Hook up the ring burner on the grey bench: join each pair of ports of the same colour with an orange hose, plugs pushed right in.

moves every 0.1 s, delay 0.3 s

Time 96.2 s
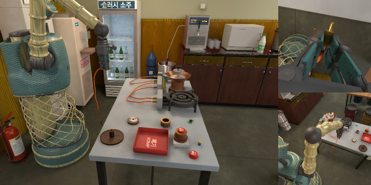C525 R442587551501600500475500403015e344468584

hold
hold
hold
hold
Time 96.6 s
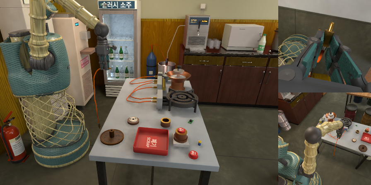C525 R442587551501600500475500403015e344468584

hold
hold
hold
hold
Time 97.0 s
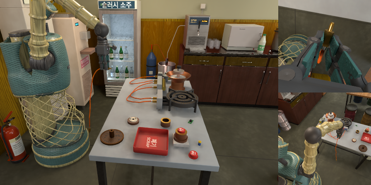C525 R442587551501600500475500403015e344468584

hold
hold
hold
hold
